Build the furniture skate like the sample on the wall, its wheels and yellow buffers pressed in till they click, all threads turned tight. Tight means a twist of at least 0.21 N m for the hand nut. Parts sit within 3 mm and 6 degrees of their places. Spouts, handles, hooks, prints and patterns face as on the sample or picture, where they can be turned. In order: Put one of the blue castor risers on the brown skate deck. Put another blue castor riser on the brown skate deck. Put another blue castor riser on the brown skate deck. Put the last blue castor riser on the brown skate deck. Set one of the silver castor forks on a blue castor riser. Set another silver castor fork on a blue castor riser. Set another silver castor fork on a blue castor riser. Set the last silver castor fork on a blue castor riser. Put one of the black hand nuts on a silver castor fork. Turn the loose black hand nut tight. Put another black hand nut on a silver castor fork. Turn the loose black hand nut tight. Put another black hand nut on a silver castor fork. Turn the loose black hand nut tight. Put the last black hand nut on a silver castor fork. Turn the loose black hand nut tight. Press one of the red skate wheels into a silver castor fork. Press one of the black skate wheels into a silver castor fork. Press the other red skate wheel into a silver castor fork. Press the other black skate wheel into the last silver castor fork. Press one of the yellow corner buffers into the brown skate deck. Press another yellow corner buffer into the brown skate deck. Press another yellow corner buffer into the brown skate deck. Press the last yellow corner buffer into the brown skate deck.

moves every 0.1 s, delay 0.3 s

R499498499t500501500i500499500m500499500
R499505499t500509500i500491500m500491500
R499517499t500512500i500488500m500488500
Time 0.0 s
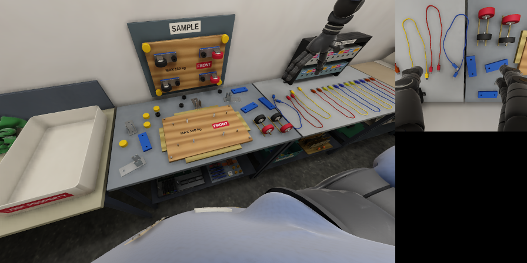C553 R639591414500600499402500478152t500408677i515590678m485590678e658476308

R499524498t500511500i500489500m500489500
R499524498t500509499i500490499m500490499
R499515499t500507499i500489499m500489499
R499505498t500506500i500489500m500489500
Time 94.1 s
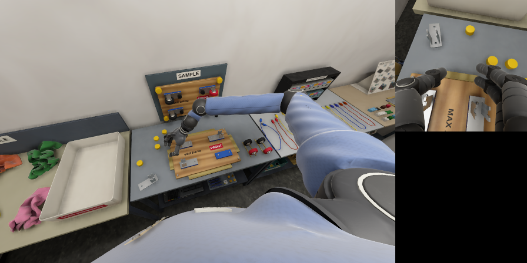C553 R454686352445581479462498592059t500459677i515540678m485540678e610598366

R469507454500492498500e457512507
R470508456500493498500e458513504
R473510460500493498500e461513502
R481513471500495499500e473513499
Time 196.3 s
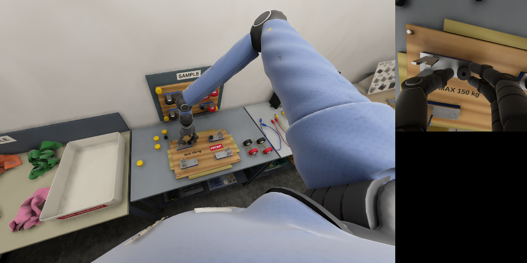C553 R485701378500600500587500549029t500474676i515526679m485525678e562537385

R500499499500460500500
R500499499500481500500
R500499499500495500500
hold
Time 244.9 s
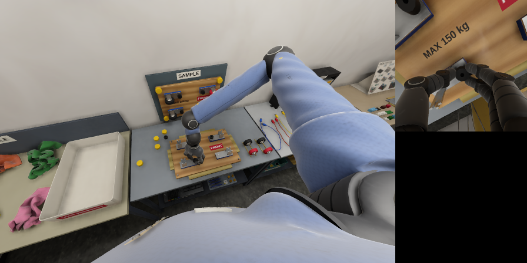C553 R496701344500600500588500453016t500479676i515517678m485519677e582563383

R500498498500548500500e508510497
R500498498500548500500
R500498498500544500500e508505498
R500498498501538500500e502496501
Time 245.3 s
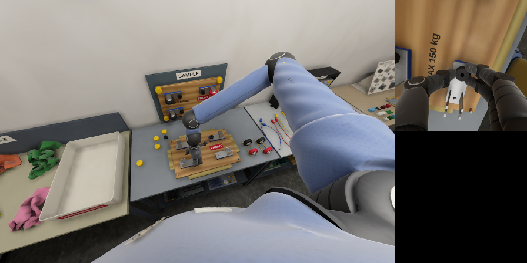C553 R497701344500600500534500406016t500479676i515517678m485519677e585568382

R500498498501534500500
R499498498500533500500e506502499
R500498499500533500500
R500498498500533500500
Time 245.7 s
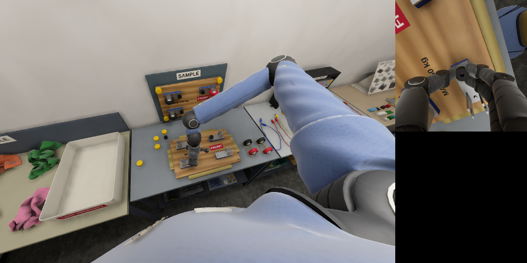C553 R497701344500600500470500405016t500479676i515517678m485519677e586570382

R499498498500533500500t500516494i500487495m500489496e508506498
R499498498501533500500t500518493i500486495m500488496
R499498498501533500500t500516494i500487495m500489497
R499498498500533500500t500513495i500490496m500491497e507505498
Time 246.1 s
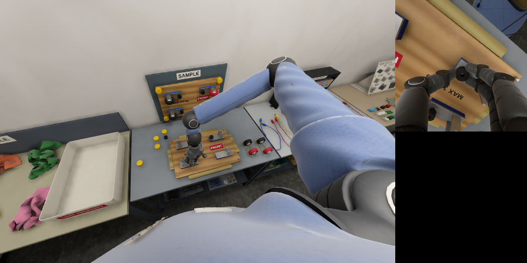C553 R497701344500600500428500431016t500480676i515517678m485519677e588572381

R499498499500533501500
R500498499501533500500m500491497
R500498499500533500500t500515494i500488495m500489496e505503498
R499498499500533500500t500517493i500486495m500487496
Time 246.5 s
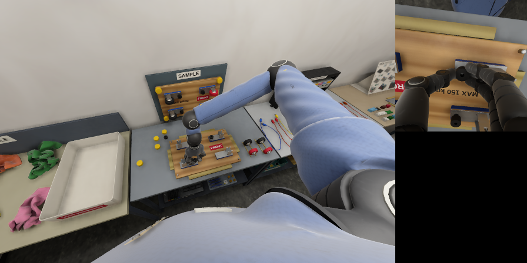C553 R497701343500600500403500474016t500479676i515517678m485519677e589574380

R499498499500533500500t500519492i500485494m500486495
R499498499500534500500e502498500
R499498499501528500500
R499499499500496500500e504503498
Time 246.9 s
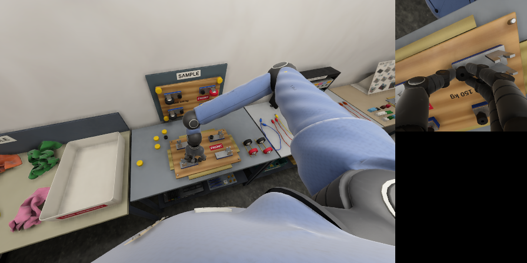C553 R497701343500600500403500523016t500479676i515517678m485519677e590576380

hold
hold
hold
hold
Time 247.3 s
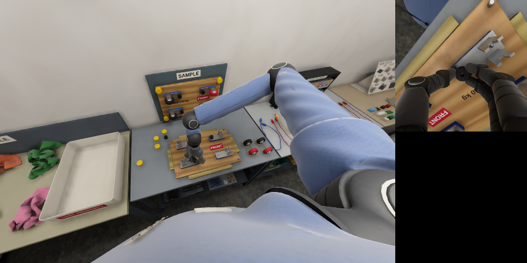C553 R497701343500600500412500547016t500479676i515517678m485519677e590577380

Rt500515494i500488496m500490497
R500500499t500506498i500495499m500496499
Rt500499500i500501500m500501500
R499499499t500498500i500502500m500502500
R499497499t500497500i500503500m500503500
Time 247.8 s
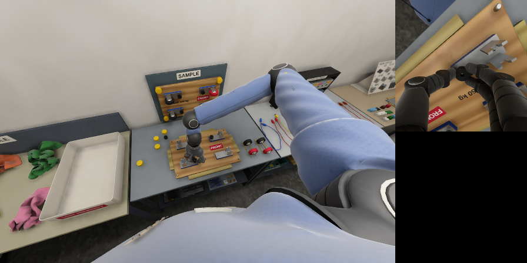C553 R497701343500600499410500543016t500479676i515517678m485519677e590577379

R500493499t500496500i500504500m500504500
R500480499t500488500i500514500m500512500e496473505
R498467499500498500500t500490500i500515499e493457508
R489460505500492500500i500511499m500508500e491459507
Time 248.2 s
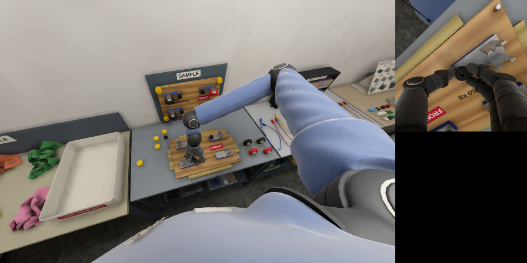C553 R497700343500600499410500543022t500476676i515521678m485521678e591577379

R481463512500484500500i500503500
R472477520500476499500
R467493524500470499500
R464501526500468499500e470495505
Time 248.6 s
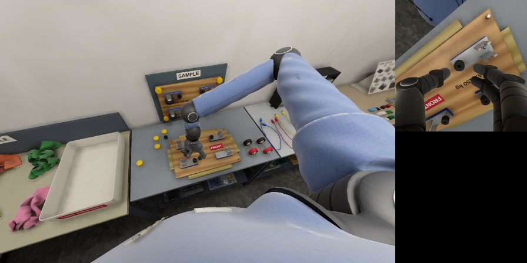C553 R494687345499600500406500535044t500466676i515534677m485532678e587563382

R464502526500468500500e470494504
R464502526500467500500e472492504
R464502526501467501500e472493503
R464501526501468501500
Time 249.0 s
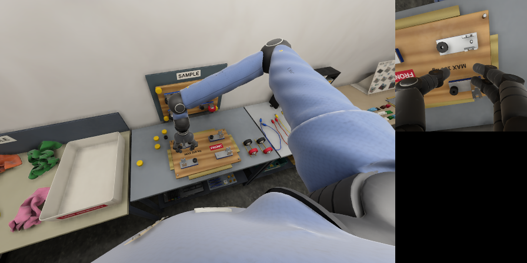C553 R481684356501600499400501491044t500466676i515533678m485532678e576557385

R464502525501468500500
R464501527501467500500
R465503526501467500500
R464503526501468500500
